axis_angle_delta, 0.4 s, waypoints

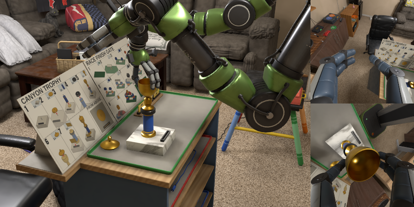R 687 -132 1047, -38 20 -90, -81 41 43, 70, tips 0 -44 145, 12 43 147, -12 42 147. L 649 320 1329, 81 14 -57, 17 -98 0, 32, tips 0 25 146, 12 -24 147, -12 -24 147. Base. Camera 132 1164 1614, 34 -84 -41, -93 -37 -1

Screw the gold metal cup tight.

right position: 0.0 0.1 0.0; rotation: 0.00 0.01 -1.00 19.8; gripper: 5.0; thumb: 0.0 2.1 -0.3; index: 0.0 -1.5 -0.2; middle: 0.0 -1.5 -0.2
left position: 0.0 0.0 0.0; gripper: 3.2; thumb: 0.0 0.0 0.0; index: 0.0 -0.1 0.0; middle: 0.0 0.0 0.0
base: 0.0 0.0 0.0
